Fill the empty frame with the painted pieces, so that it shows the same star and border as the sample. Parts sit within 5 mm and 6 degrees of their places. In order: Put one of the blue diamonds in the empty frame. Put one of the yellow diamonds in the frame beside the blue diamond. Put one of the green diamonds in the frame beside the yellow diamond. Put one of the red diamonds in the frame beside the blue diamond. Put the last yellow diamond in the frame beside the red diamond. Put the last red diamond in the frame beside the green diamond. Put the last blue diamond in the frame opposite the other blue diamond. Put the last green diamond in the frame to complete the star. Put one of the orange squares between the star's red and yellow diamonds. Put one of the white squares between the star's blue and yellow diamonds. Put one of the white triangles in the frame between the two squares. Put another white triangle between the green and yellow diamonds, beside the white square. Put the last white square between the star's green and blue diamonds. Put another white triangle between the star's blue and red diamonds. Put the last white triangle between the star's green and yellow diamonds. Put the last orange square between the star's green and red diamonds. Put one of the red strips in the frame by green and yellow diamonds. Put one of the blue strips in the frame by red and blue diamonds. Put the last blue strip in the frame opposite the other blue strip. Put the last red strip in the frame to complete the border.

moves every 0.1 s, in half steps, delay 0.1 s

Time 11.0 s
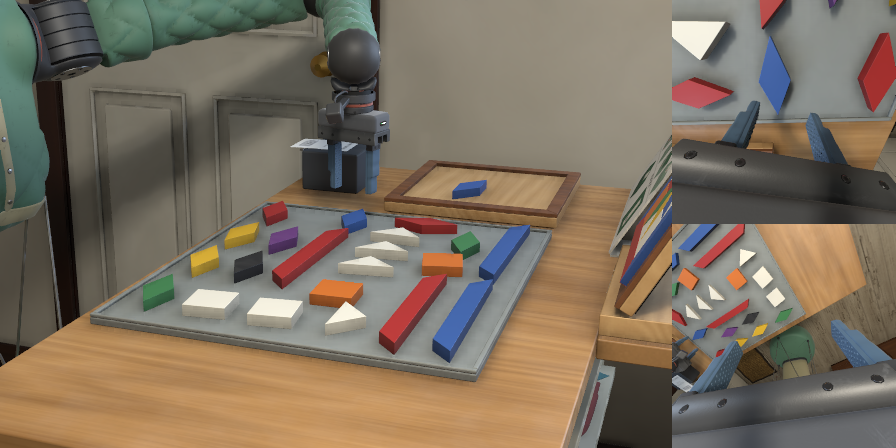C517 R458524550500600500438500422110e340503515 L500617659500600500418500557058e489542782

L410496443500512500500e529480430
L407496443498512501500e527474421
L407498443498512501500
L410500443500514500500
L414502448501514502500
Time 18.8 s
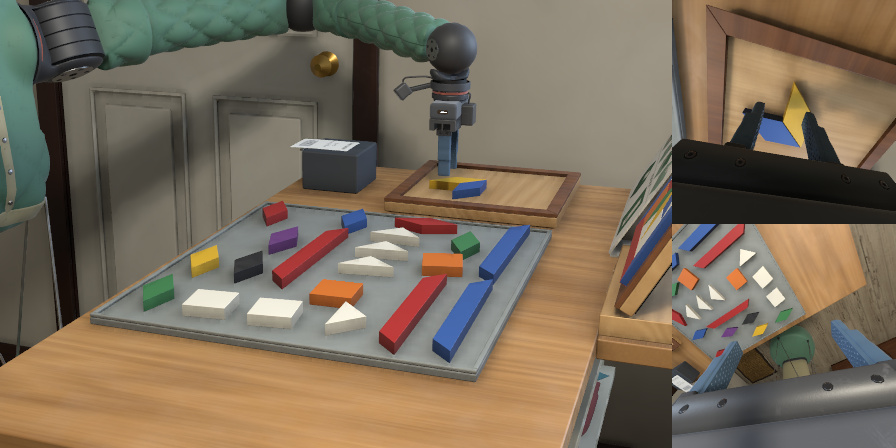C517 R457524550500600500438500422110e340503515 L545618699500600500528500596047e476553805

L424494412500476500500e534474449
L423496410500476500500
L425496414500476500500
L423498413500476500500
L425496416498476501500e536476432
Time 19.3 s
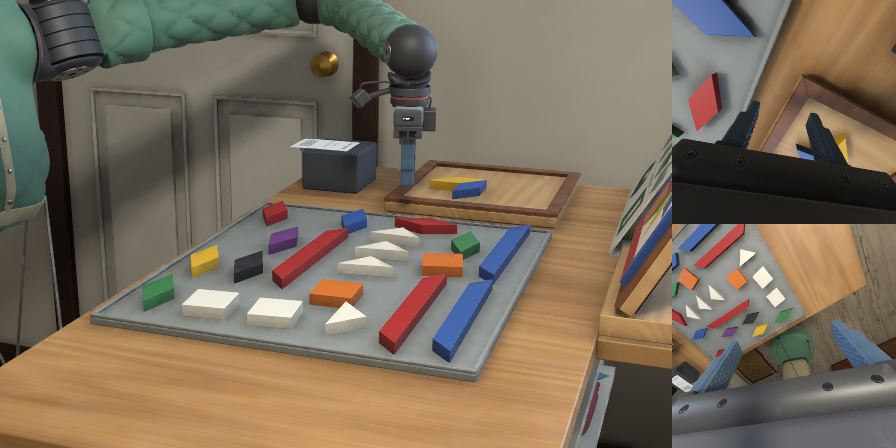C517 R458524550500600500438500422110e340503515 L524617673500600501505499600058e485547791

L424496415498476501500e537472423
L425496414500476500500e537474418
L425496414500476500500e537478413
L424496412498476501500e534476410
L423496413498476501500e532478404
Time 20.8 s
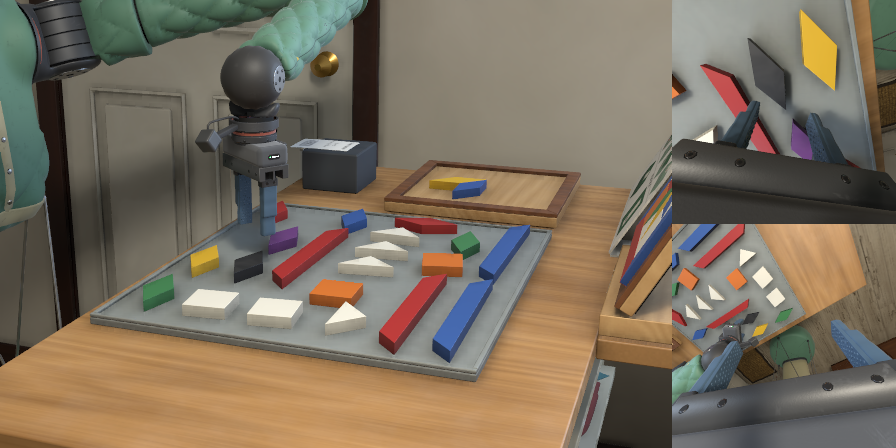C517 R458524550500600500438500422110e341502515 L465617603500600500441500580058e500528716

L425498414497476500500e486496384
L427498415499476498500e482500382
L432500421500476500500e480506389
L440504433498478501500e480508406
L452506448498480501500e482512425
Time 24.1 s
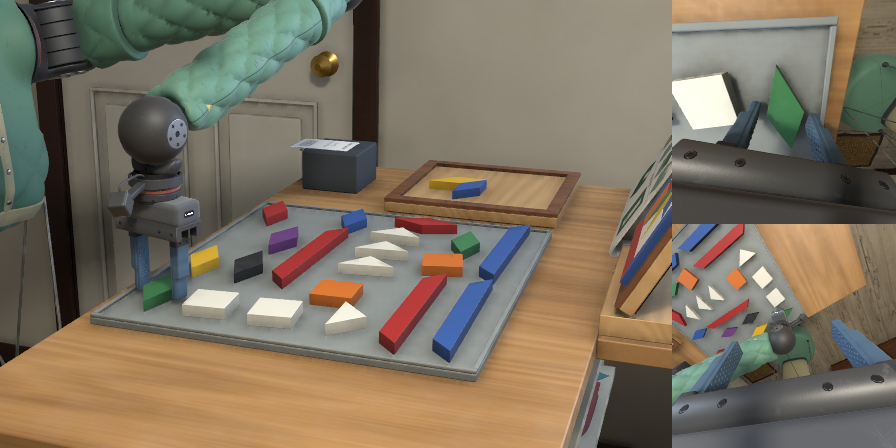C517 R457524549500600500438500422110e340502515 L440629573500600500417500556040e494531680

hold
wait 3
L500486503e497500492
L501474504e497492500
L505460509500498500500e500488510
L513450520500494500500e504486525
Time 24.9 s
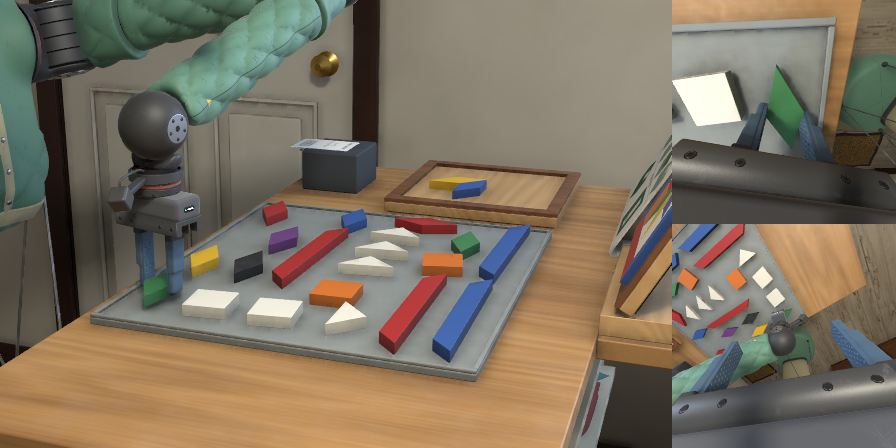C517 R457524549500600500438500422110e340502515 L441626574500600500417500556039e494528681

L533448543500490500500e512486551
L549460566500488500500e519492577
L562474581500486500500e522500594
L566488585500484500500e520508598
L566496585501482502500e518512598
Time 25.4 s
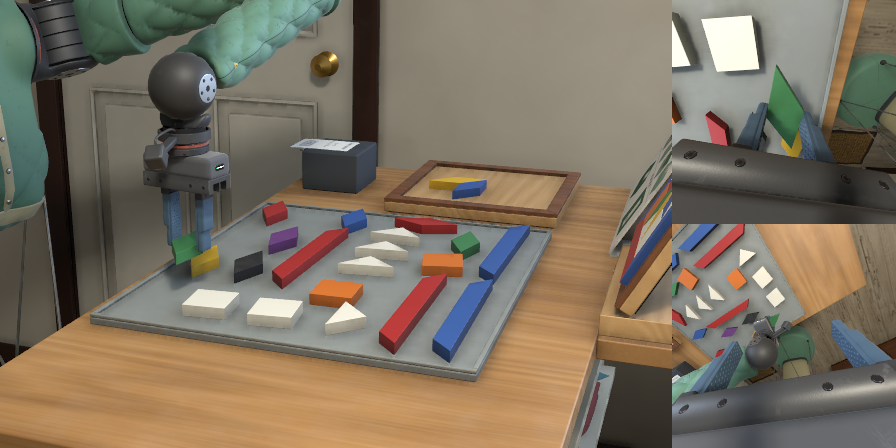C517 R457524550500600500438500422110e340502515 L452616588500600499412500547039e498524704

L566496585502482499500e514514596
L567496587502482499500e510516598
L566498585500484500500e506518596
L567496583500484500500e502518594
L565496584502484499500e498518592
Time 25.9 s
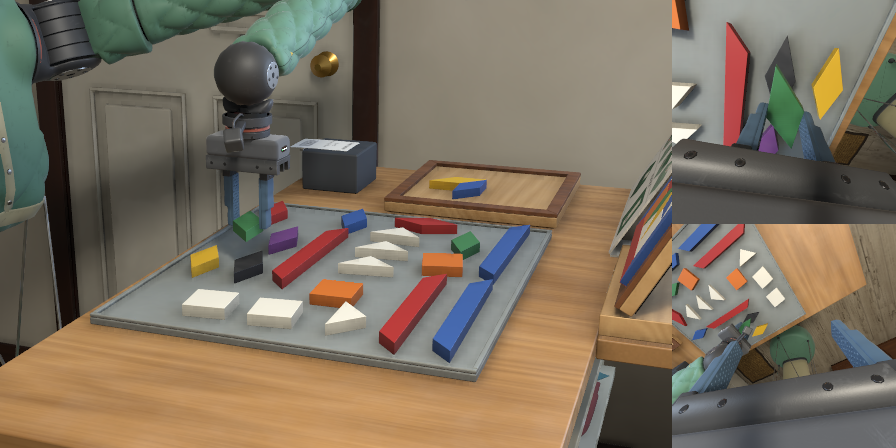C517 R457524550500600500438500422110e340502515 L469616609500600499406500534039e499525727

L566496585502482499500e495522595
L566498585502482499500e491524590
L565498584502482499500e489524587
L565496584502484499500e485524582
L568496584500484500500e483526582
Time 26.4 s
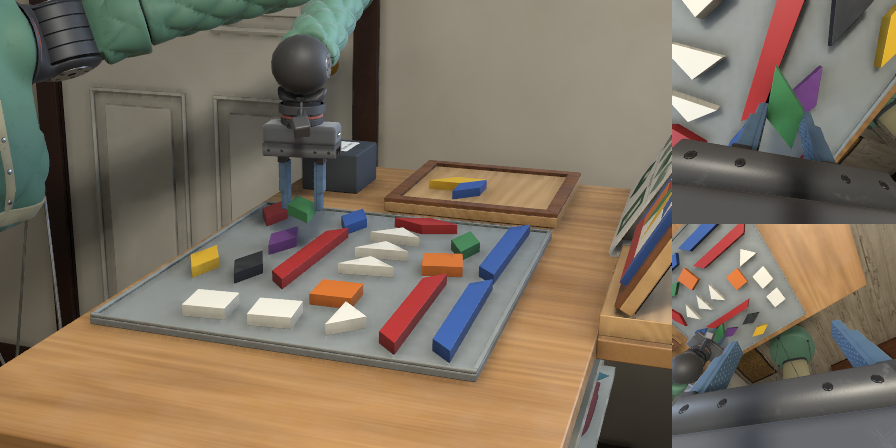C517 R458524550500600500438500422110e340502515 L489616634500600499401500516039e496531760

L565498584500482500500e480526576
L564496582502482499500e480526569
L565496584502482499500e477528568
L564496582500484500500e476528564
L564496582500484500500e475526560
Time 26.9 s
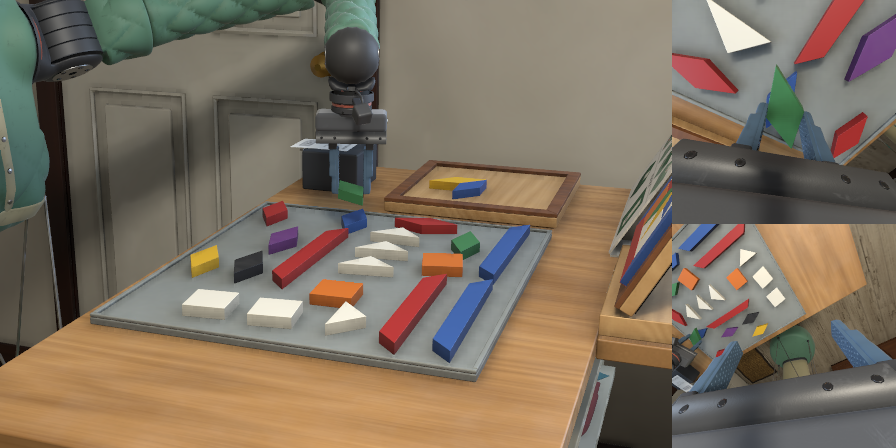C517 R458524550500600500438500422110e340503515 L507616657500600499400500500039e488539783

L567496583502482499500e476524554
L566496585502482499500e475524550
L565496584502484499500
L562496581502484499500
L564496579502484499500
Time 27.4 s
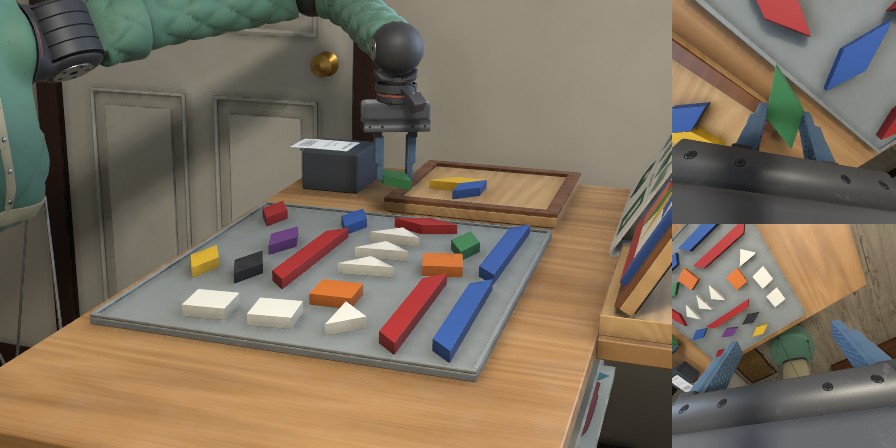C517 R458524550500600500438500422110e340503515 L525616680500600500401500485039e479547799

L565496584500482500500e480516530
L565496584499482498500
L565496584500482497500
L564500582502484499500
L559502576502484499500
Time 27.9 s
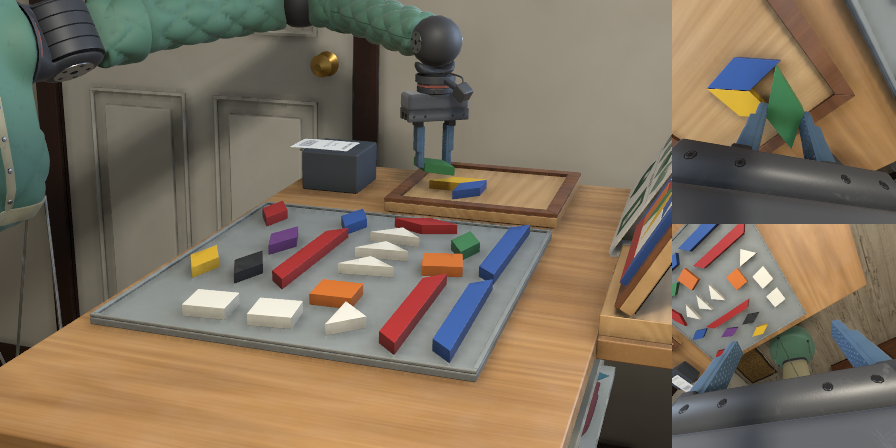C517 R458524550500600500438500422110e340503514 L544616703500600499405500469039e473553809

L550506565502484499500
L538508549500486500500
L523512530500490500500
L511512517502494499500
L502506506
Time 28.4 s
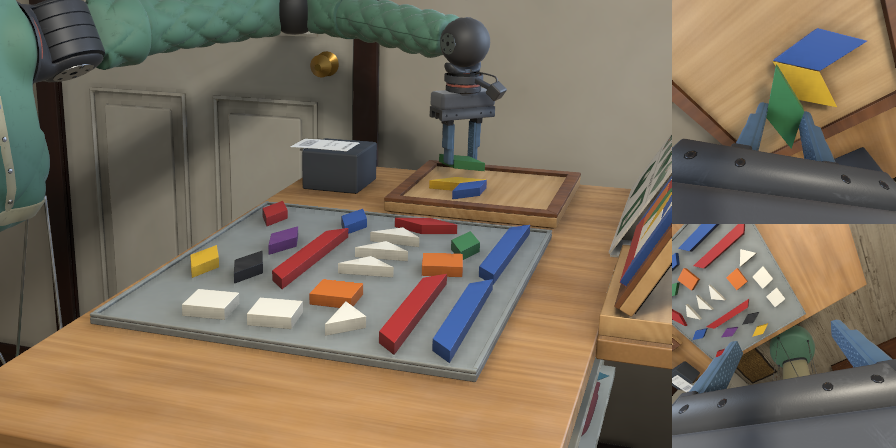C517 R458524550500600500438500422110e340503514 L554619716500600499409499458039e471555812

L498500501499498498500
hold
L497496500500500500500
L497496500
L496504498
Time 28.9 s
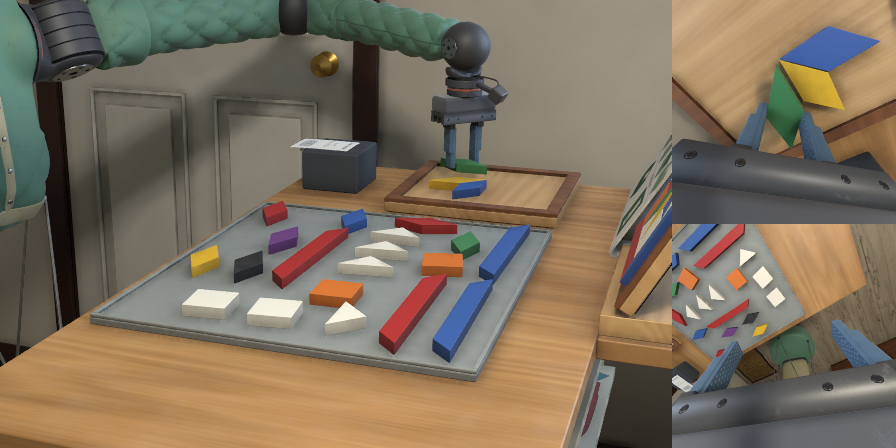C517 R458524550500600500438500422110e340503514 L555620717501600499410500457039e470556812

L494512499
L497518500
L497516500
L499510498
L499506496
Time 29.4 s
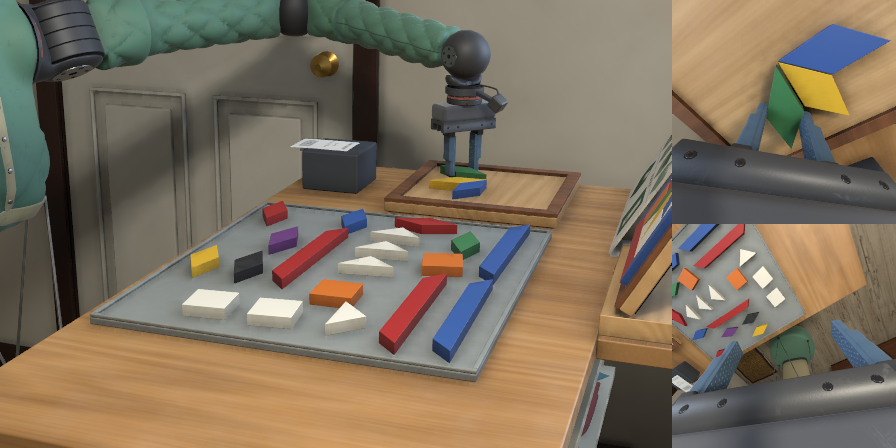C517 R458524550500600500438500422110e340503514 L555625717500600500410500457039e471556812

L499502496
L499500498500500500510
L497498500500500500508
L497496500
hold
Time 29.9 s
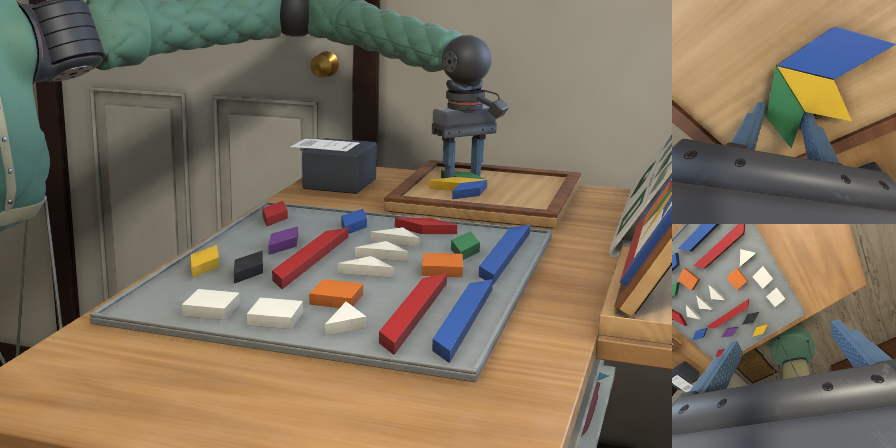C517 R458524550500600500438500422110e340503514 L555626716500600500410500457047e471556811

hold
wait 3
L496494498
hold
L496496498
hold
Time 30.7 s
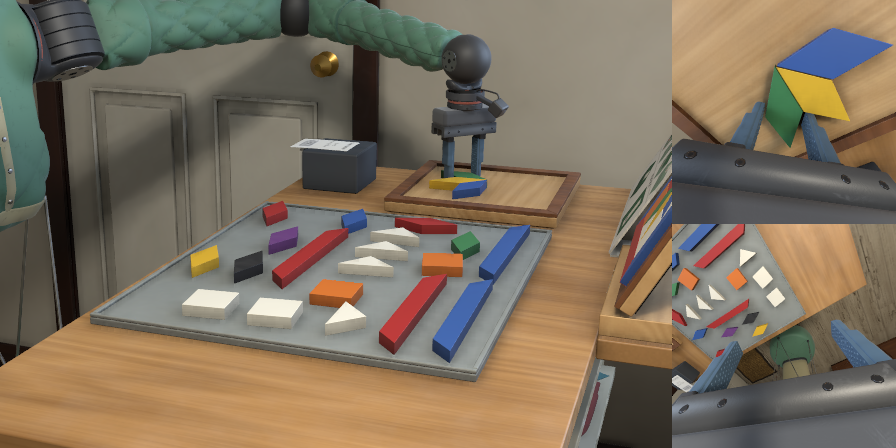C517 R458524550500600500438500422110e340503514 L555626716500600500410500457047e471556811

hold
L497486500
L493474498
L479464489
L460460478500502500500
L438466462500504500500
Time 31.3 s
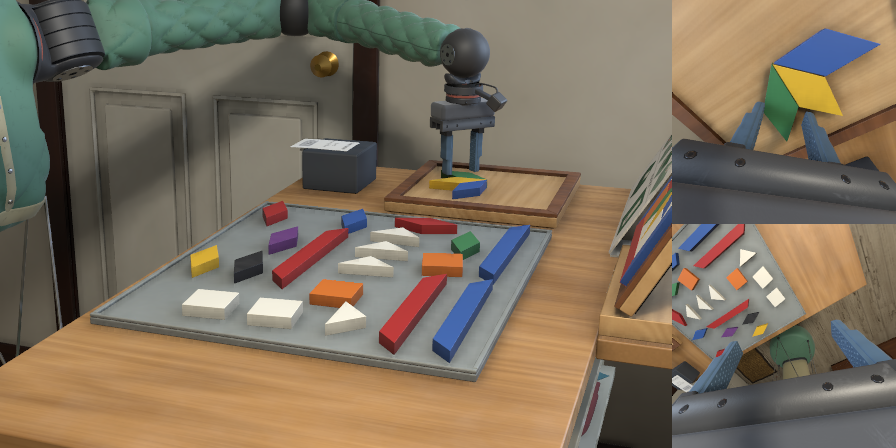C517 R458524550500600500438500422110e340503514 L553622715500600500410500457047e471556811

L418476450500506500511e504490495
L406488444500508500500e505488494
L403492444500508500500
L399496442500508500500
L401496440498508501500
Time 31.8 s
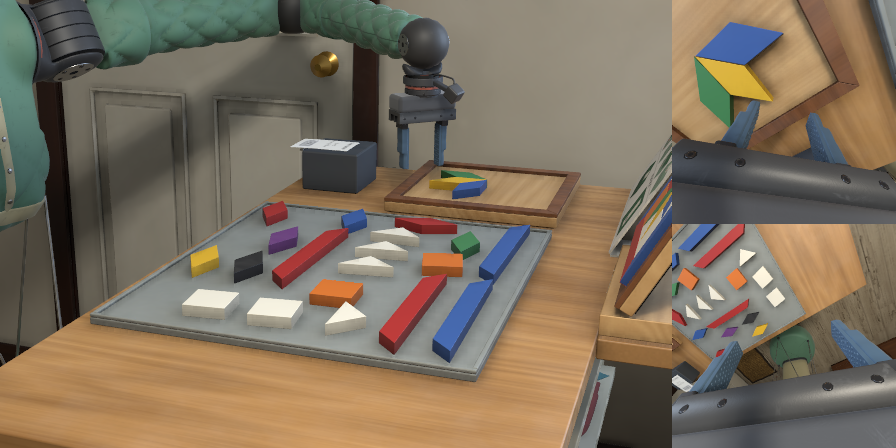C517 R457524550500600500438500422110e340503514 L530617700501600500407501463058e470555812

L401498440500508503500
L403498441501508502500e525476468
L402496439500508500500
L401494440498508501500
L403496444498508501500
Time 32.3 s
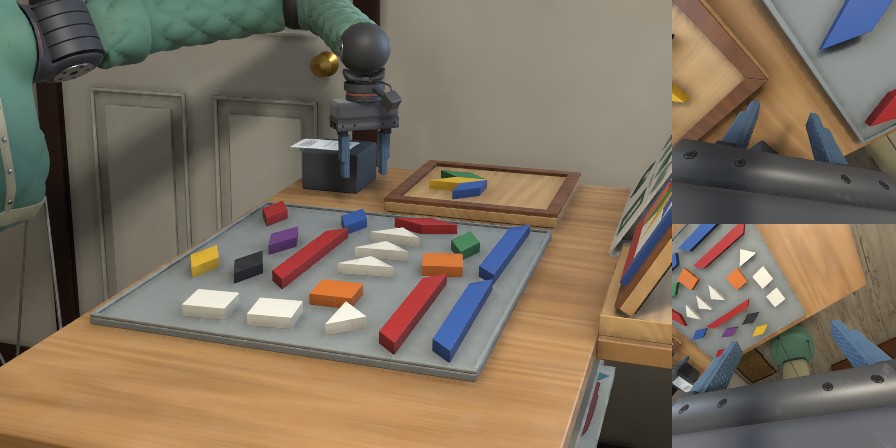C517 R458524550500600500438500422110e340503515 L504617684501600500405501470058e475551806

L405498442500508500500e537472446
L405500442500508500500e539468439
L410500446498508501500e536470439
L420504453498508501500e533474441
L439506464500506500500
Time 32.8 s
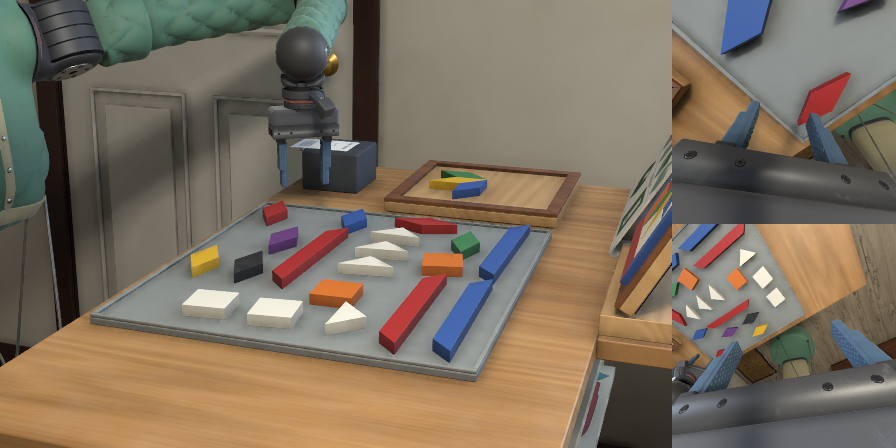C517 R458524550500600500438500422110e340503515 L480618669501600500403501477058e483544793

L460510478500504500500
L475510487500504503500
L488506494
L496500498500500500500
hold
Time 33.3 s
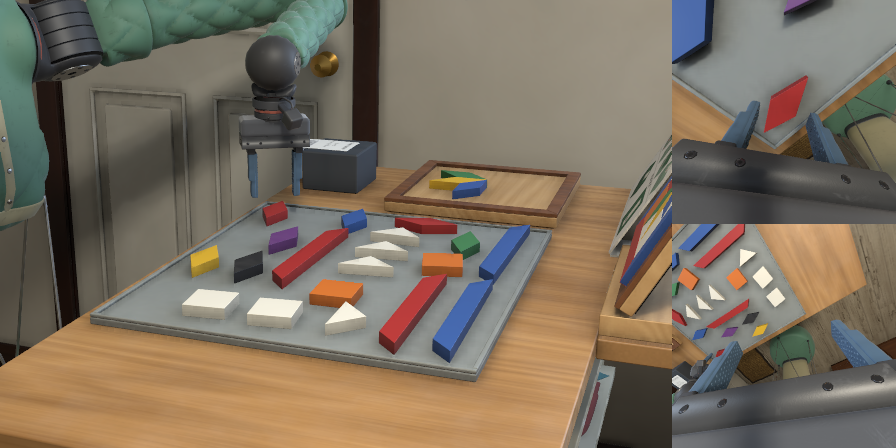C517 R458524550500600500438500422110e341502515 L472621664500600500402500480058e486543788

hold
L497508500
L497522500
L498528501
L498528501
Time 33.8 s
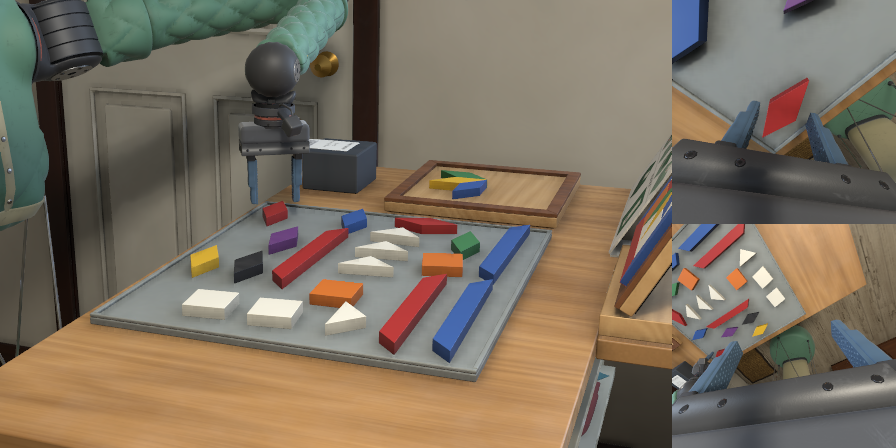C517 R458524550500600500438500422110e340503515 L472625664500600500402500480058e487544787

L497520500
L497512500
L497506500
hold
hold
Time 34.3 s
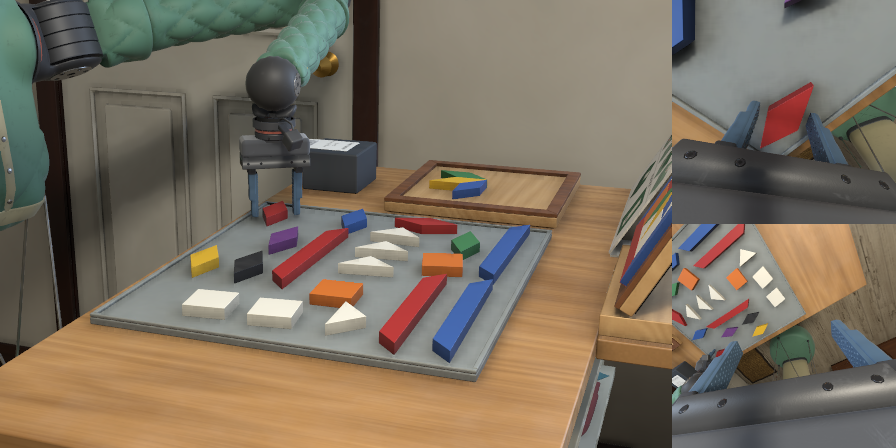C517 R458524550500600500438500422110e340503515 L472629664500600500402500480058e487546787

L497496500500500500473
hold
hold
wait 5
L497488500e504492495
L500476500e501488492
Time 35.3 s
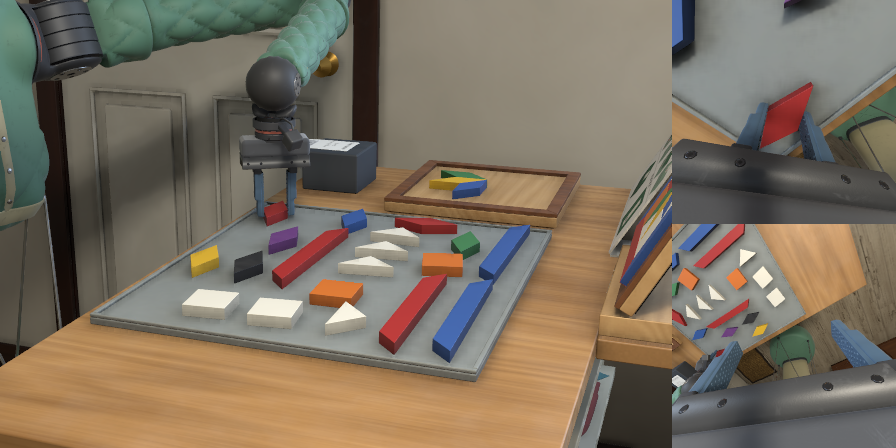C517 R458524550500600500438500422110e340502515 L472629664500600500402500480039e487545787

L506458501e498488504
L516448505500498500500e493488508
L544448514500496500500
L572458520500494500500
L592474525500494500500
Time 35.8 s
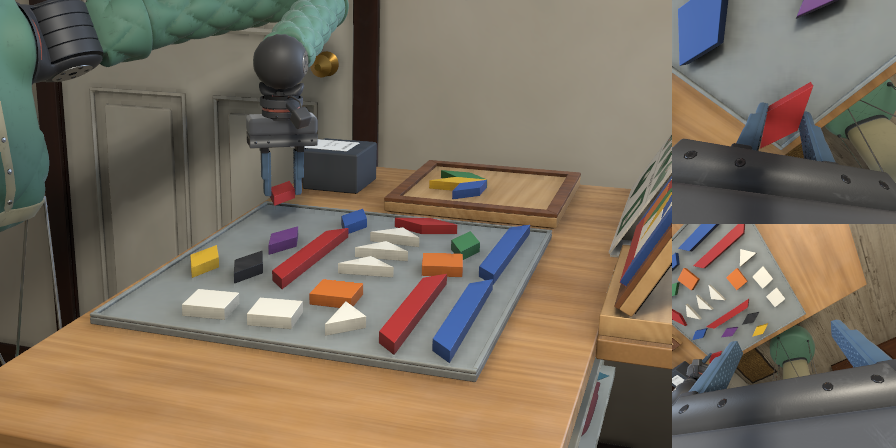C517 R457524550500600500438500422110e341503515 L479618666500600499402500478039e483544792

L599486527502494499500
L599492527502492499500e496504508
L596494526500492497500e498500501
L596496526500494497500e500502503
L598498528500494497500e504502495
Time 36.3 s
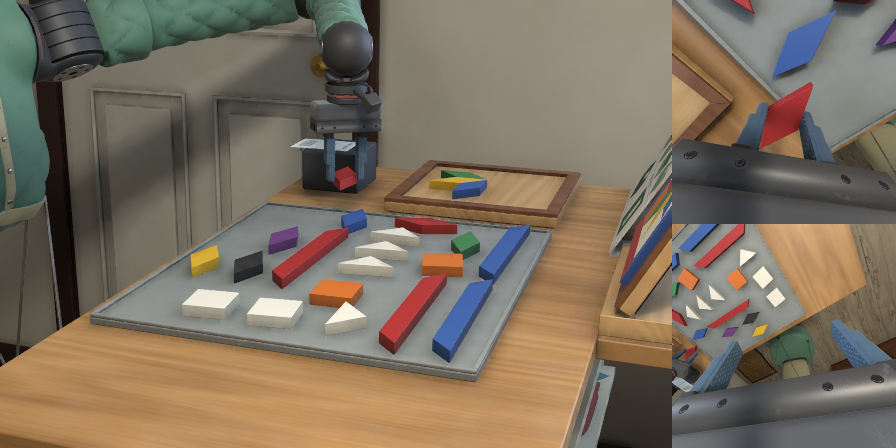C517 R458524550500600500438500422110e340503515 L504615673499600500404499472039e481546797

L600498528502492499500
L600496528502492499500
L598496528499492498500
L599494527499492498500
L599496527502494499500e518492471
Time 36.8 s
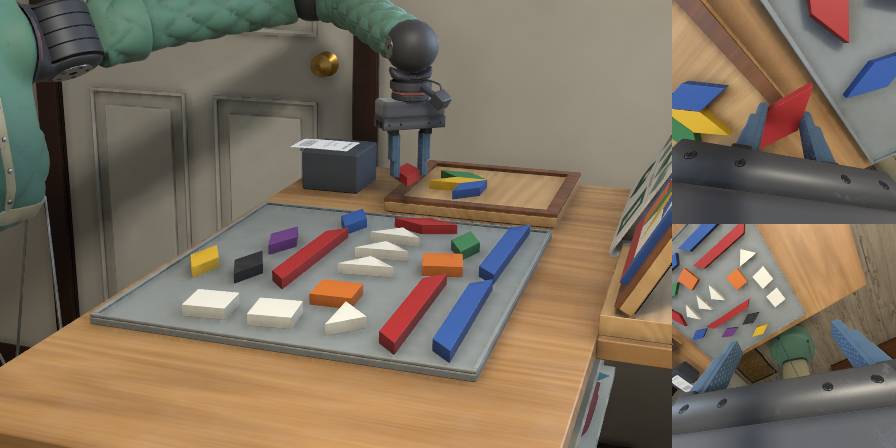C517 R458524550500600500438500422110e340503515 L534616682499600499406499465039e481547796

L599496527502494499500e522488463
L596498526500492497500e520488464
L591502526500492497500e524494459
L577504521500494497500e522492460
L557508514500494500500e520498464
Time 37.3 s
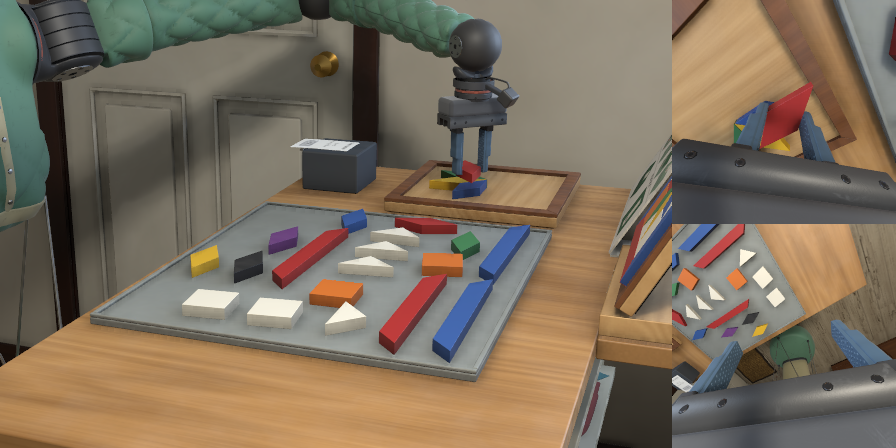C517 R458524550500600500438500422110e340503514 L560616689500600500409500459039e485545790

L535512509e518502468
L515514503500498497500
L504506502
hold
hold
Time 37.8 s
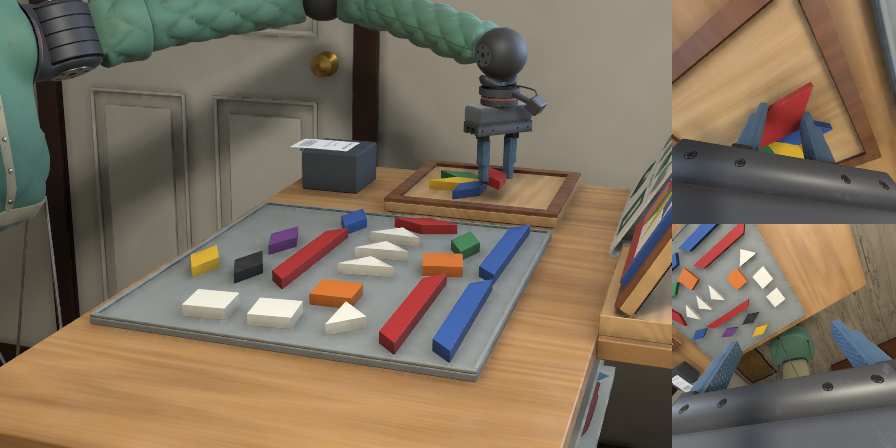C517 R458524550500600500438500422110e340503514 L567620691500600500410501457039e486545788

hold
L498506497
L497514500
L496518501
L497516502
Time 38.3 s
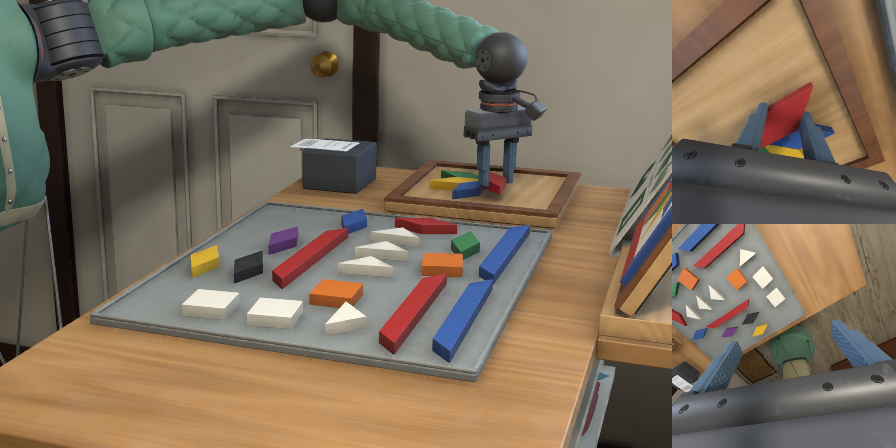C517 R458524550500600500438500422110e340503514 L567623691500600500410500457039e487546788

L495510504
L495506504
L495502504
L497500502500500500510
L497498500500500500508
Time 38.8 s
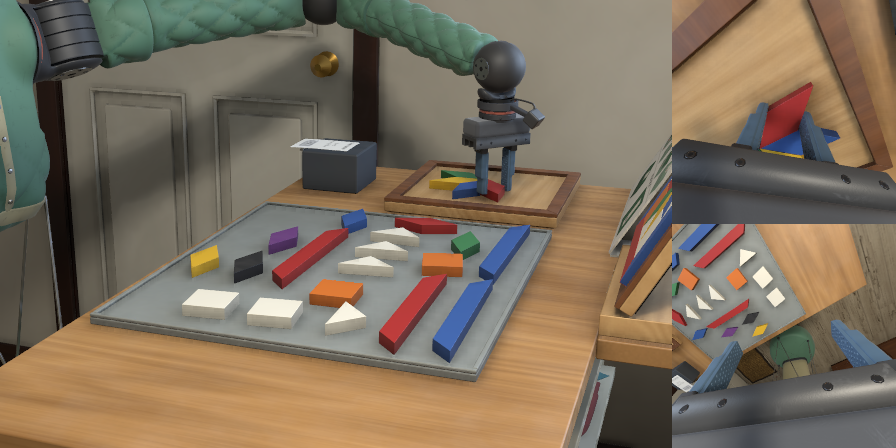C517 R458524550500600500438500422110e340503514 L567626692500600500410500457045e486547788

hold
hold
hold
hold
L497484500
L493474498
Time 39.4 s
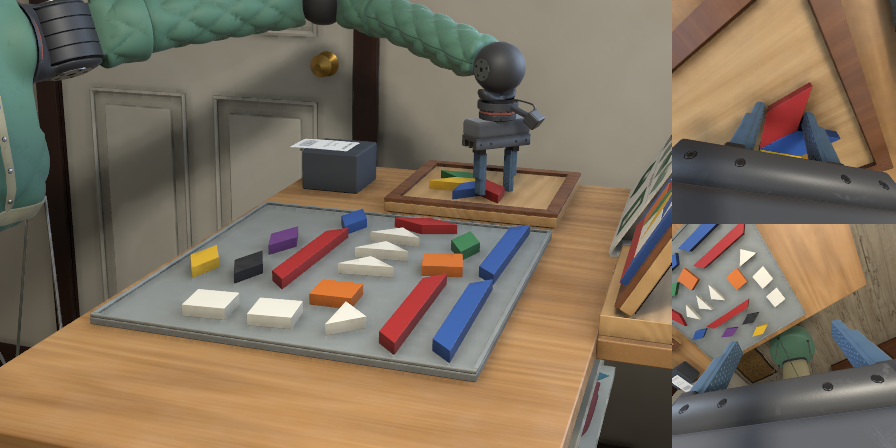C517 R458524550500600500438500422110e340503514 L567625692500600500410500457047e486547788

L480464488
L463460475500502500500e506484485
L441466457500504500500e508482481
L423478443500504500511e510488480
L413488436500504500500e512490476
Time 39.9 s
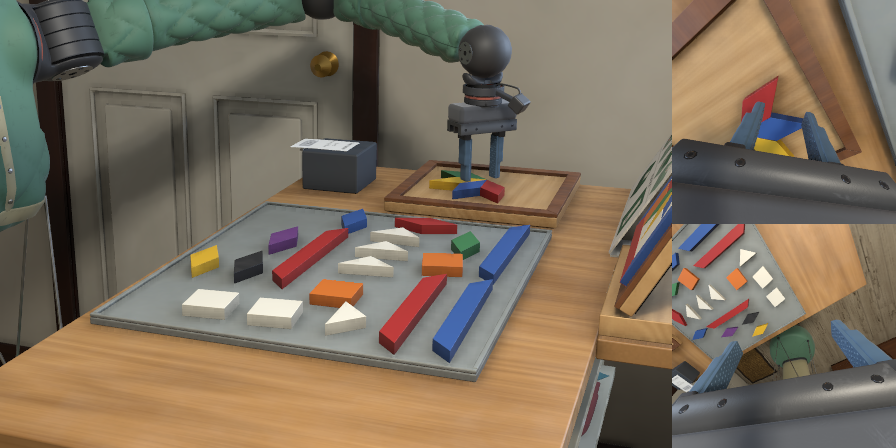C517 R457524550500600500438500422110e340502514 L555618683501600500409501459047e486544788

L409494434500506500500e514490472
L407496433500506500500e517490464
L409496431500506503500e519490460
L410496433500506503500e520486457
L406496431500506500500e522488450
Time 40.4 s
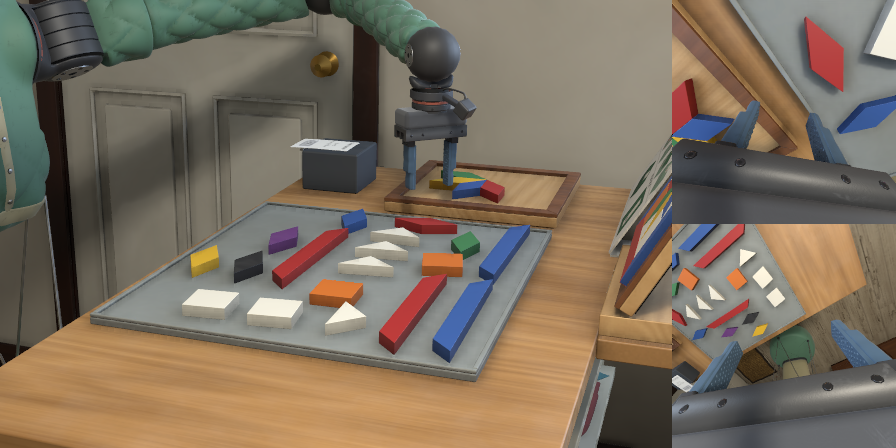C517 R458524550500600500438500422110e340503515 L531617664500600500407500463058e489541782

L407496433500506500500e522486447
L409496434498506501500e521482446
L410496433498506501500
L410498433500506500500
L407498433500506500500e524484426
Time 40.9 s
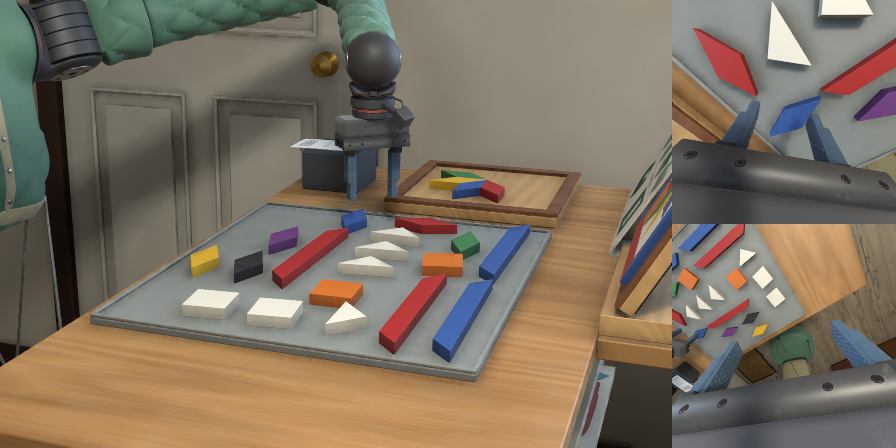C517 R458524550500600500438500422110e340502515 L507617646501600500405501469058e494537769

L410496433498506501500e521480423
L410496433498506501500e520482418
L409496434500506500500e519482414
L409496434500506500500e517484408
L409496431500506500500e516486404
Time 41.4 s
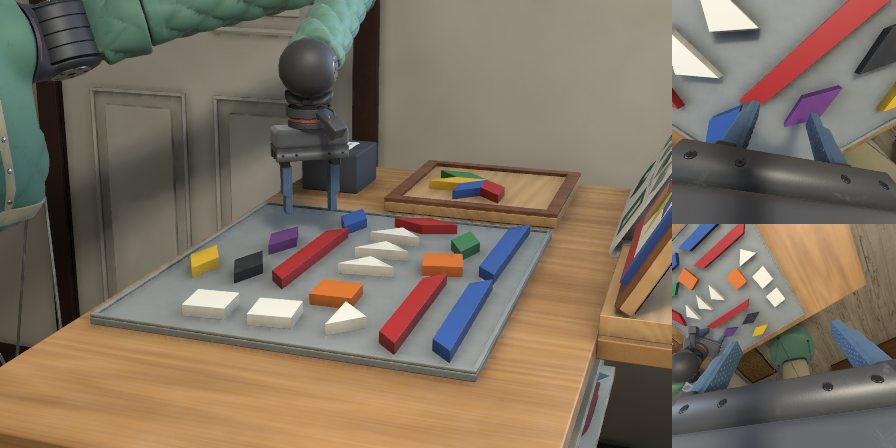C517 R458524550500600500438500422110e340502515 L483617628501600500403501474058e498530749

L406496431498506501500e513488399
L407498433498506501500e509490397
L410500436500506500500e506490397
L414500438500506500500e503494396
L426502446500506500500e501498410
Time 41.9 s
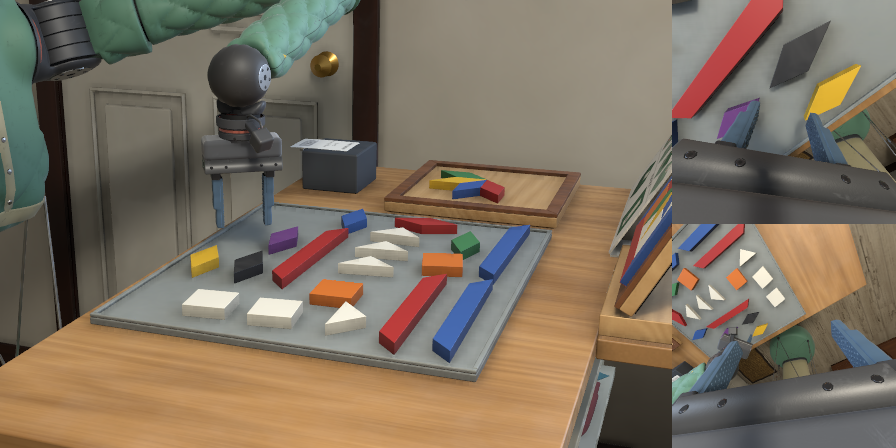C517 R458524550500600500438500422110e341502515 L460618610501600500402501479058e500525724

L443506459500506500500e500504429
L462510474498504501500e500510452
L478510484498502501500
L491506495
hold
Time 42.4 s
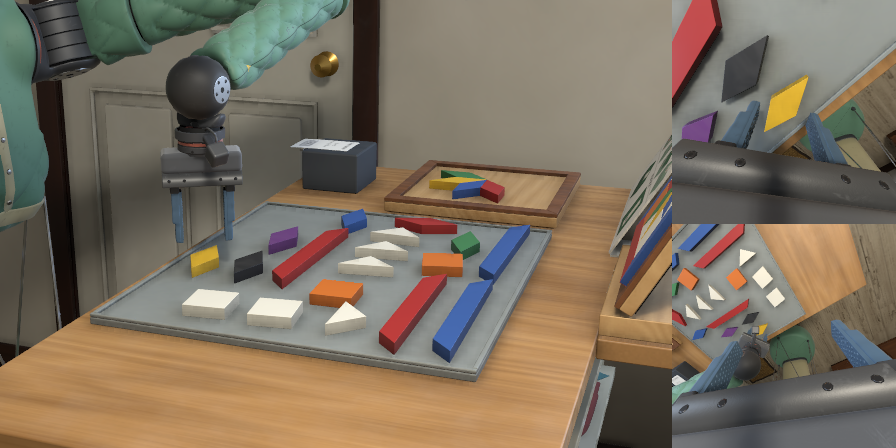C517 R457524550500600500438500422110e340502515 L451620603500600500402500482058e499525713

hold
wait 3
L500498503
hold
L498498501
hold
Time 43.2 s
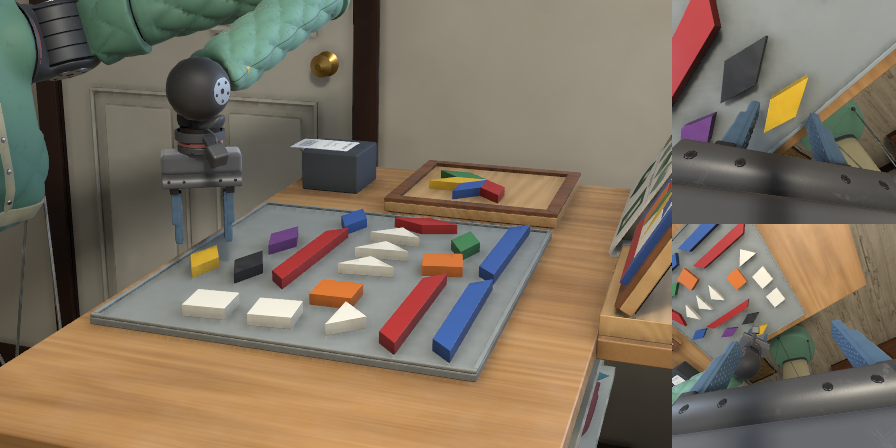C517 R457524550500600500438500422110e340502515 L451621603500600500402500482058e499526713

hold
L500510500
L499522498
L497530500
L498528501
L498522501
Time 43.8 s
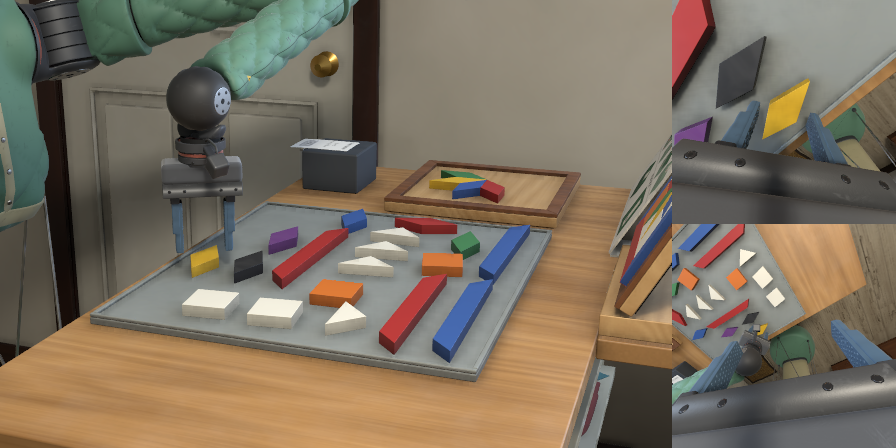C517 R457524550500600500438500422110e341502515 L451626603500600500402500482058e500529711

L498512501
L498506501
hold
hold
L497498500500500500473
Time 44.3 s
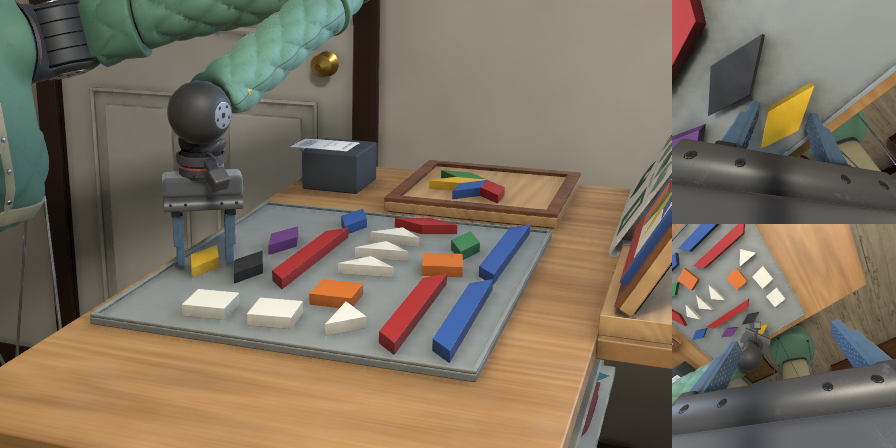C517 R457524550500600500438500422110e340502515 L451629603500600500402500482058e501531711

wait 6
L498498501500500500490
hold
hold
hold
hold
hold
L498486501
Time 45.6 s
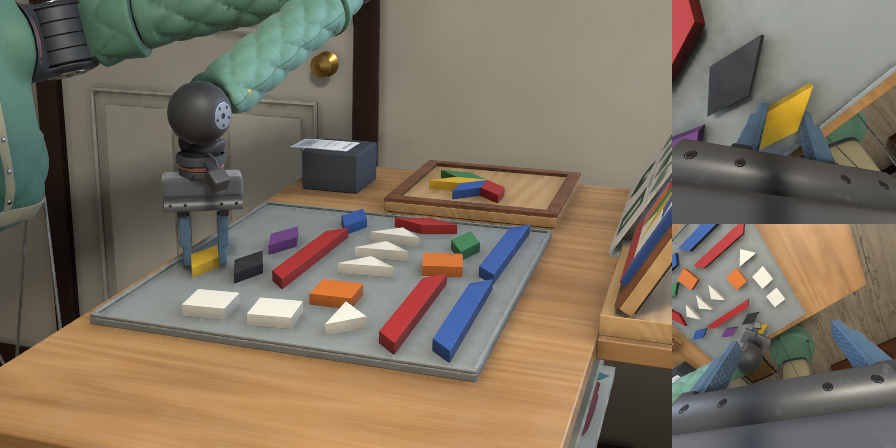C517 R457524550500600500438500422110e340502515 L451629603500600500402500482039e501531711

L500474503e497490500
L506458508500498500500e496482511
L518446517500494500500
L544450534500490500500
L569460553500486500500e501498580
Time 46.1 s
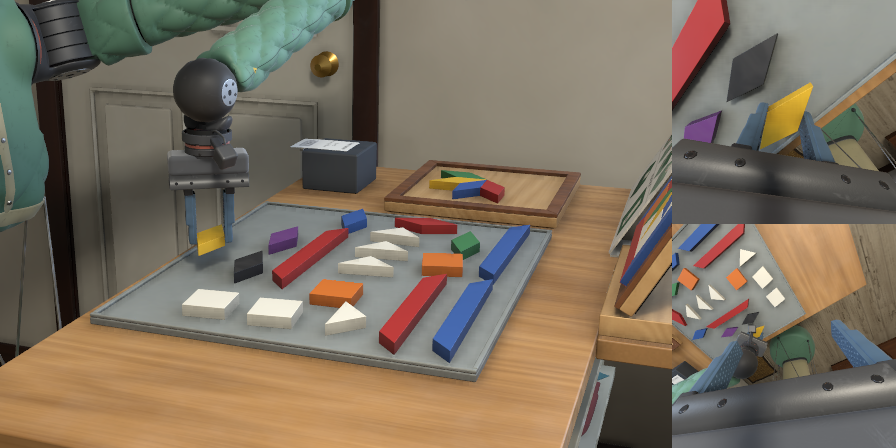C517 R457524549500600500438500422110e341502515 L456619607500600500402500478039e500526719

L585476563500482500500e500508588
L590488567502478499500e500516588
L591496569502478499500e498522585
L593496567500478500500e494522581
L591496569500478500500e492524577
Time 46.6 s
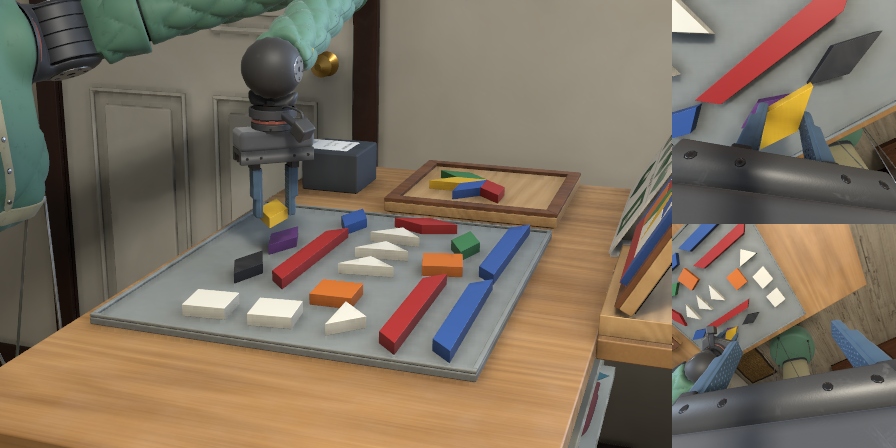C517 R458524550500600500438500422110e340502515 L480616624499600499408499460039e498529746

L588496568502478499500e491524570
L590496567500478497500e489522564
L589496565500480497500e489522557
L589496565502480499500e489524554
L590498567500478500500e488522547
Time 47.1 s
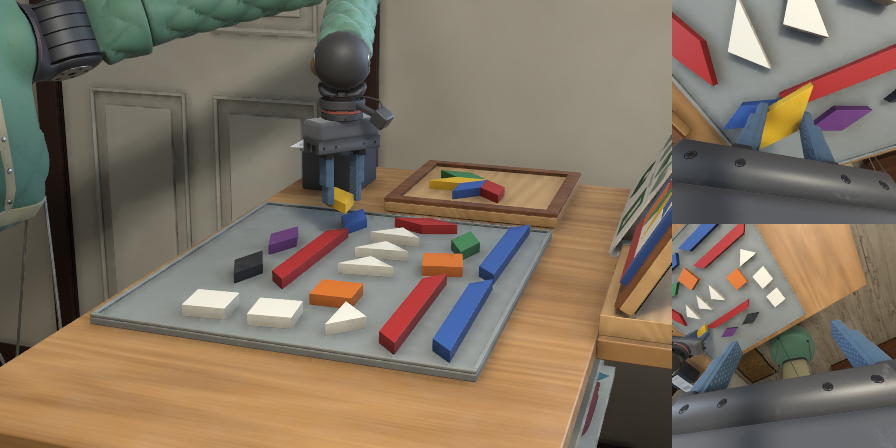C517 R458524550500600500438500422110e340502515 L505616643500600500418500443039e494534767

L589498565500478500500e487516543
L589496565502480499500e490518536
L589496565502480499500e490518533
L589496565500478497500e493518523
L589496565500478497500e493514521
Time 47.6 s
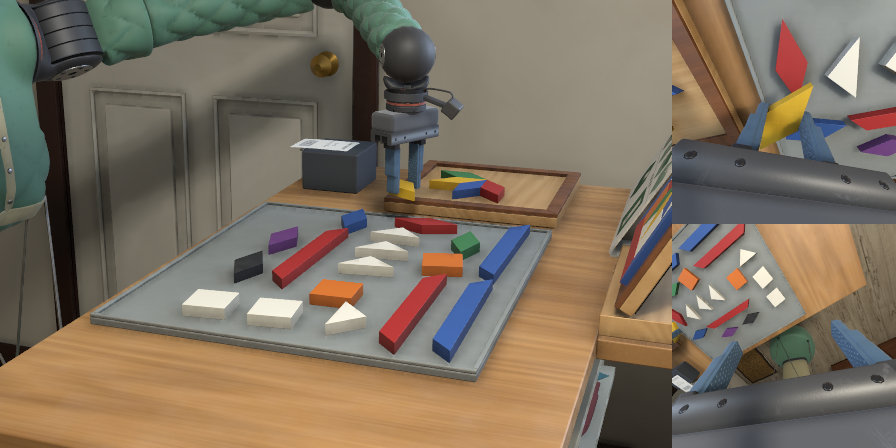C517 R458524550500600500438500422110e340503515 L530616661500600500431500428039e490539780

L590494567502478499500e495512514
L590494567500478500500e497510510
L590496567500478500500e499512506
L587496567502480499500e502506499
L590496567502480499500e505506491
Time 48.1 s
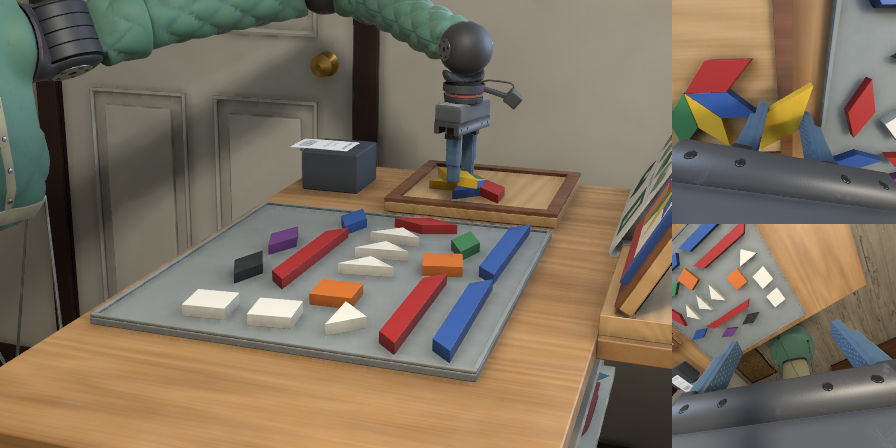C517 R458524550500600500438500422110e340503514 L555616680499600500447499415039e487542786

L587496564500480497500e507502487
L583500562500478497500
L569504553502480499500
L551510539502484499500
L531514524502488499500
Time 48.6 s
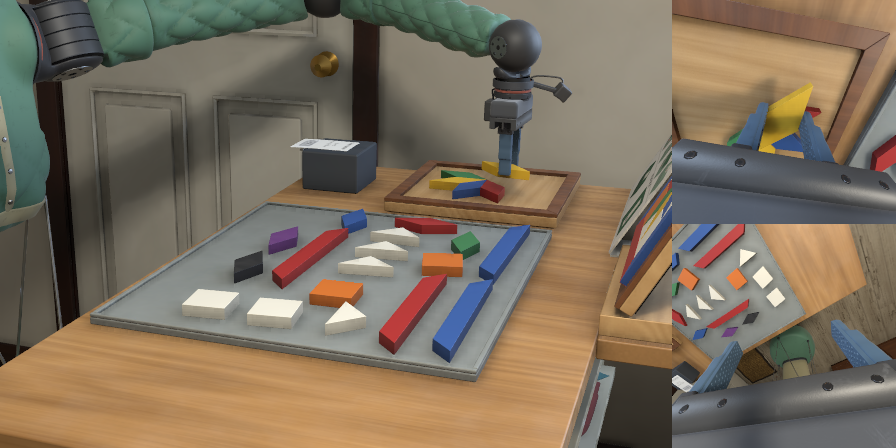C517 R458524550500600500438500422110e340503514 L575618695500600500463500407039e488544785

L514512512499492498500
L504506505499496498500
hold
hold
hold
hold
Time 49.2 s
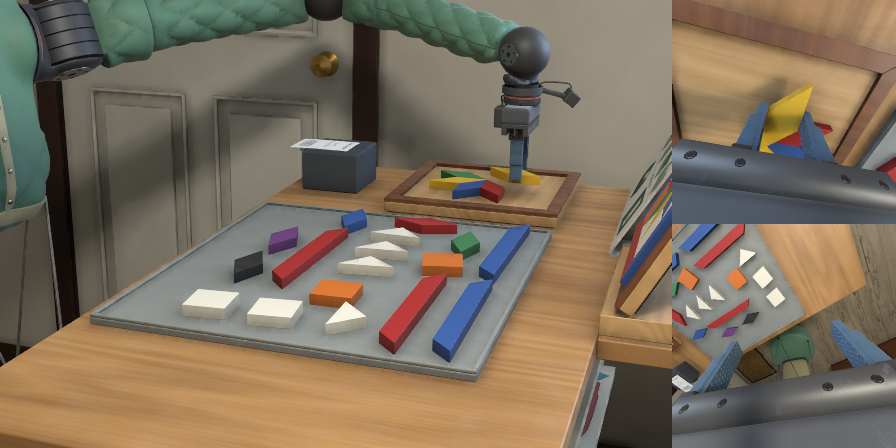C517 R458524550500600500438500422110e340503514 L578620696500600500467500406039e488545785

hold
L496496498
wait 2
L497494500
hold
L497496500
L496504501
L497514502
